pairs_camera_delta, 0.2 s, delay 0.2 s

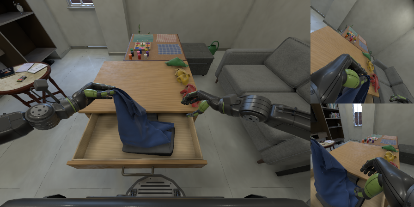R 136 21 494, -65 49 58, -17 -84 52, 50, tips 15 14 124, 21 79 125, 4 79 125, -13 80 122, -28 81 109. L -176 -55 465, 95 -7 29, 26 67 -69, 0, tips 14 -37 125, 22 -51 126, 1 -50 126, -12 -47 122, -28 -49 109. Base. Head 0 50. Camera 1338, 0 -64 -77

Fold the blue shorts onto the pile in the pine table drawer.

R: position x=-1 y=+0 z=+2 grip=+11 thumb thumb_x=+0 thumb_y=-8 thumb_z=+0 index index_x=+0 index_y=+8 index_z=+0 middle middle_x=+0 middle_y=+8 middle_z=+0 ring ring_x=+0 ring_y=+8 ring_z=+0 little little_x=+0 little_y=+8 little_z=+0 | L: position x=+0 y=-1 z=+0 rotation rx=+0.1 ry=+0.0 rz=+0.0 thumb thumb_x=+7 thumb_y=-38 thumb_z=-20 index index_x=-3 index_y=+23 index_z=-11 middle middle_x=+4 middle_y=+12 middle_z=-7 ring ring_x=+0 ring_y=-1 ring_z=+0 little little_x=+0 little_y=-1 little_z=+0 | base forward=+0 left=+0 turn_left=+0.0
